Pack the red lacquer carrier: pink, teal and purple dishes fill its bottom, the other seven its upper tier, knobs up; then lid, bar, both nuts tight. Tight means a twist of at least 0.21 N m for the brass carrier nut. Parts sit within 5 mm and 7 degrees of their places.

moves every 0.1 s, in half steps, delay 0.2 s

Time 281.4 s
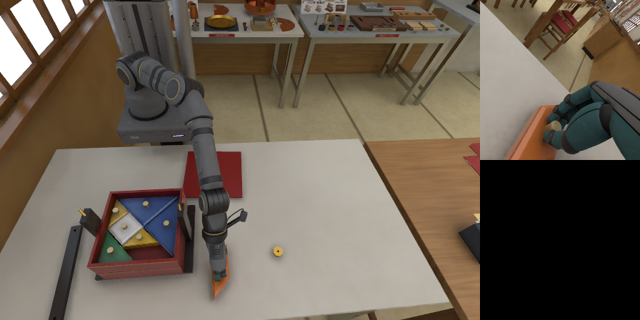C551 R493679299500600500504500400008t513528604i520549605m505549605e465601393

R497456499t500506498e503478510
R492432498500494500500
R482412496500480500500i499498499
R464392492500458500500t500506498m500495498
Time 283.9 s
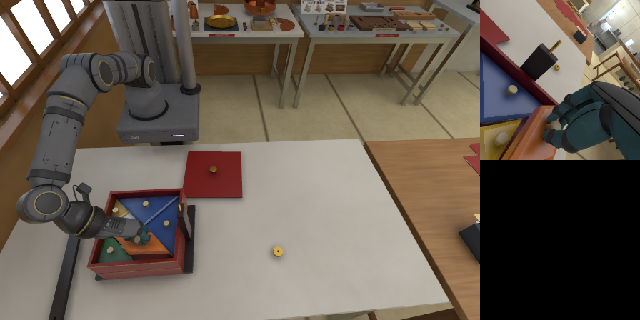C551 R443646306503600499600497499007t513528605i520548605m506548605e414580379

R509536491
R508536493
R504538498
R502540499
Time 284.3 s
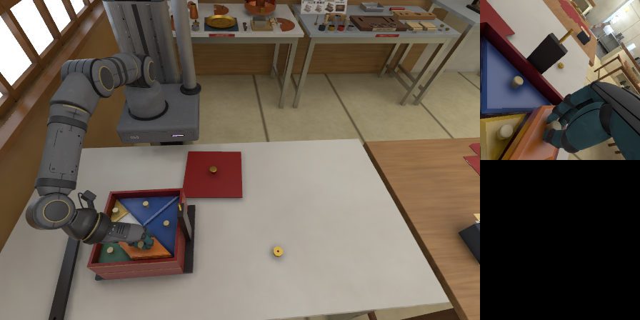C551 R444653305503600497600497502007t513528605i520548605m506548605e414584377

R500536500
R498530501
R498518501
R498510501
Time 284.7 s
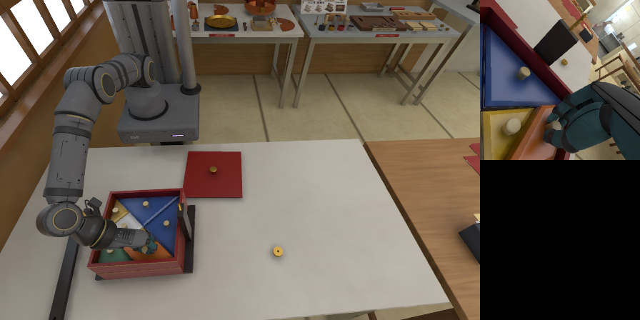C551 R445659304503600497600497503007t513528605i520548605m506548605e414587376

hold
hold
R500500500500502500500t500506499i500498500m500495498
Rt500502500i500499500m500498500
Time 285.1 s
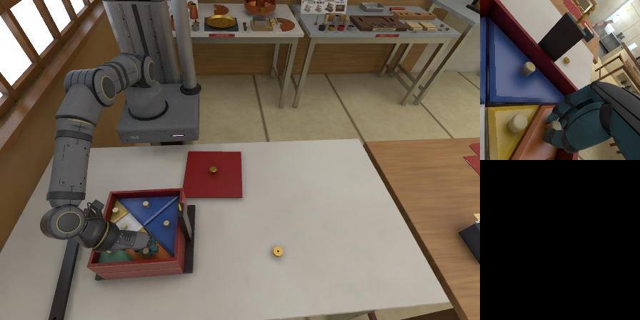C551 R445662304503600497600497502007t513528605i520548605m506548605e414588375

R500500500500504500500t500499500i500501500m500501500
R498496501t500499500i500502500m500501500
R498478501t500498500i500502500m500502500
R499460507t500498500i500503500m500503500
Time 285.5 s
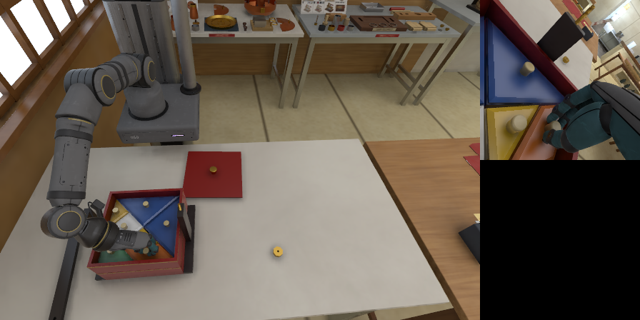C551 R445662304503600497600497501009t513527605i520548605m506549606e414588375

R502452538500494500500t500494499i500506499m500507499
R504458573500488500500t500490499i500512500m500512499
R509468612500480500500t500486499i500515500m500515499
R513474636501474502500t500487500i500514500m500513500
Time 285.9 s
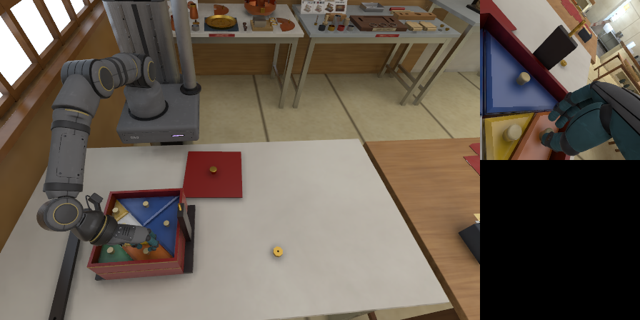C551 R445655309503600496600497503022t513521604i520556605m506557605e414580379

R524480651503470501500e508408578
R536484656504470503500
R551490652504470503500t500499500
R563496648504470503500
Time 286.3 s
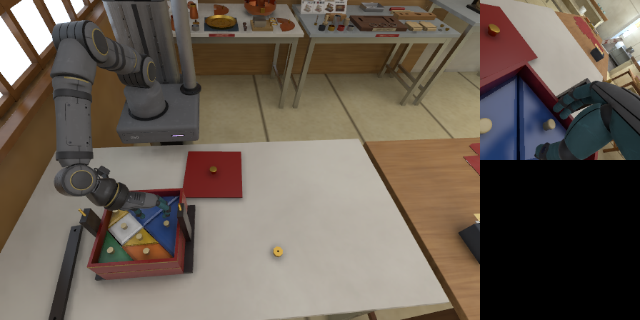C551 R449652332503600497598497518048t513509604i520569605m506569605e414564391

R571512641504468503500
R577530636504468503500
R578552626504468503500
R579568619504470503500
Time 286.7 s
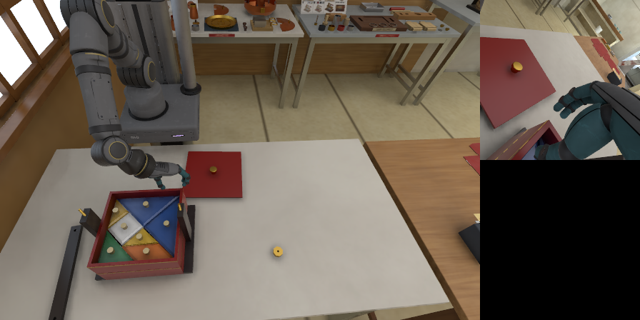C551 R460653356502600498594499534048t513509604i520570605m506570605e418556401

R577578611502470504500
R577582606501472502500
R568576595501474502500
R559566582500478500500
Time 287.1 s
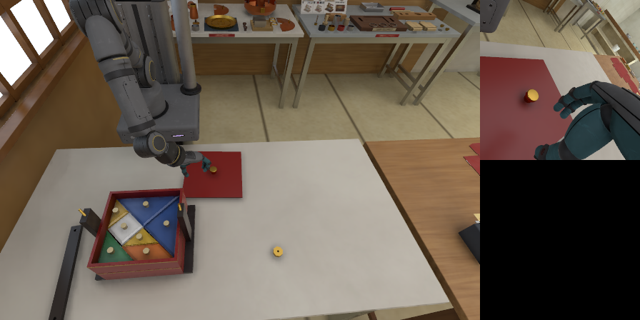C551 R473665375500600500587500550048t513509604i520570605m506570605e423558399

R544550563500484500500
R530536543500488500500
R517522523
hold
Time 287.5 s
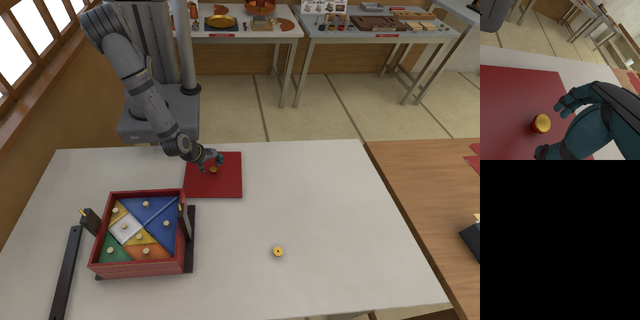C551 R481674385500600500581500558048t513509604i520570605m506570605e427562395

R502502504
hold
hold
hold
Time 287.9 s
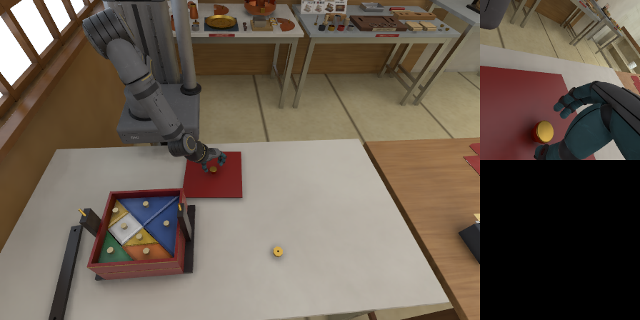C551 R482676388500600500580500560048t513509604i520570605m506570605e428563393

R497518499t500506500i500495500m500495500
R498536501
R498542501i500495500m500495500
R498534501t500504500i500495500m500495500
Rt500504500m500495500
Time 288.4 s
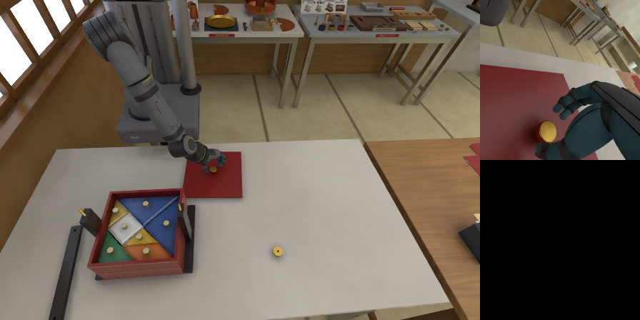C551 R482679388500600500580500560041t513513604i520566605m506566605e428565391

R497508499i500496500m500495500
Rt500504500i500496500m500495500
Rt500504500i500496500m500495500
Rt500504500i500496500m500495500
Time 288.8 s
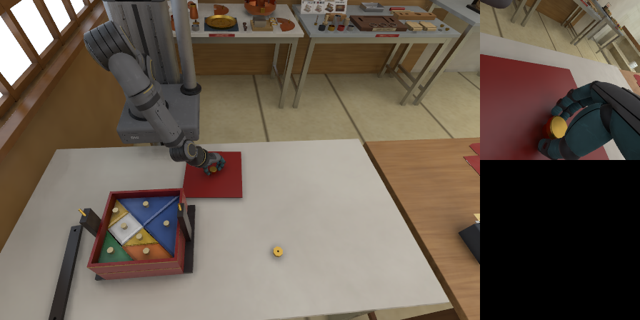C551 R482683388500600500580500560031t513517604i520561605m506560605e429568388

Rt500504500i500496500m500495500
Rt500504500i500496500m500495500
Rt500499500i500496500m500495500
Rt500499500i500496500m500499500
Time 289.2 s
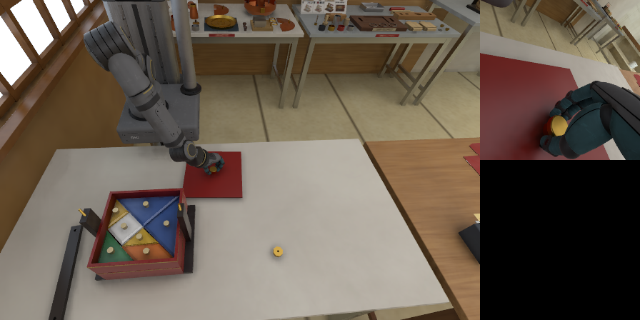C551 R482683388500600500580500560022t513521604i520556605m506554605e429568388

Ri500496501
R499494498i500496500
R499488498i499494500
R500474500t500506499i499497499m499497499
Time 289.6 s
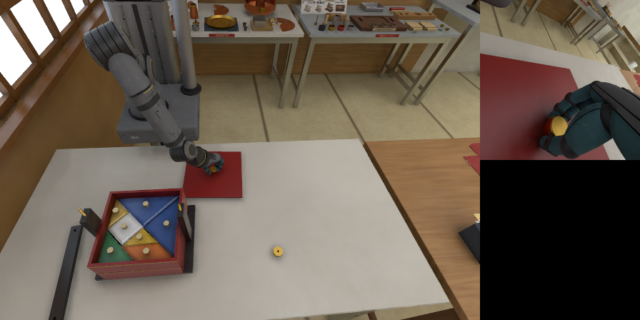C551 R482683388500600500580500560019t513520605i521552606m506553606e429568388

R501460502t501513497i499496498m499494498
R510450501500498500500t502520495i498494497m499492497
R524448498500494500500i498493497m500492496
R549456485500488500500t501517495i498492497m500491496
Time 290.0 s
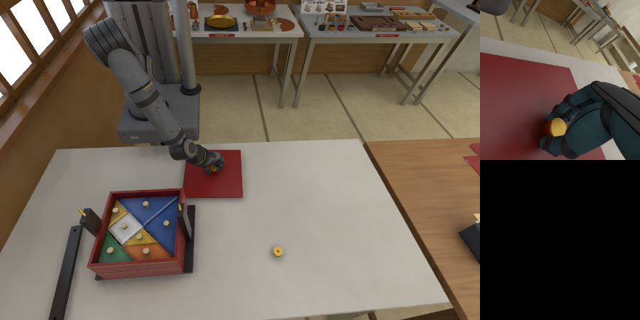C551 R482679388500600500580500560017t513522604i520550605m505552606e428565392

R566460471500482500500i499491497m500490496e545506507
R560448456500480500500e540506506
R543430449500480500500e525496512
R517412447499484498500e504484520
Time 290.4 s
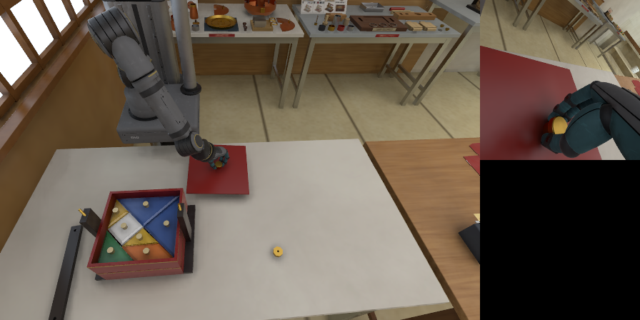C551 R490672385500600500576500565014t513524604i520550605m506551605e434564394

R495402450499488498500
R478398452500492500500
R465398457
R454400457
